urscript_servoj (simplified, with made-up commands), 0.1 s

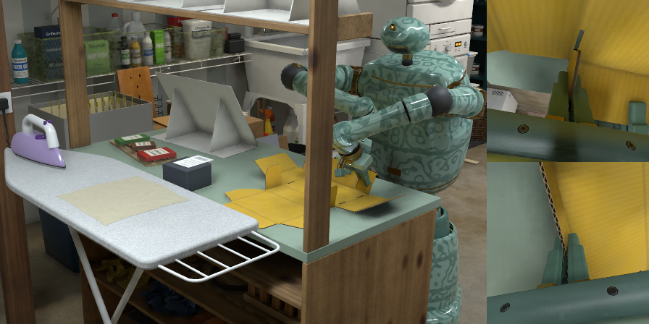R joints 116 9 -105 117 -141 89 -2, 461 41 868, 44 14 -89, 90 -4 44, 3. L joints 119 17 -124 72 -81 114 1, 503 143 869, -56 3 -83, -5 -100 0, 2. Torso joints 203. Base. Camera 2170 1444 1614, -63 -71 -31, -75 66 0
right: servoj([2.0166, 0.1577, -1.8274, 2.0489, -2.4635, 1.5547, -0.0274])
right: rq_move(249)
left: servoj([2.0812, 0.3014, -2.1675, 1.2561, -1.4209, 1.9968, 0.0122])
left: rq_move(250)
set_torso([0.203])
set_base([0.000, 0.000, 0.0000])

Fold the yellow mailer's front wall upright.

right: servoj([2.0126, 0.1613, -1.8214, 2.0384, -2.4504, 1.5522, -0.0338])
right: rq_move(255)
left: servoj([2.0785, 0.3025, -2.1668, 1.2595, -1.4205, 1.9924, 0.0165])
left: rq_move(189)
set_base([0.000, 0.000, 0.0001])
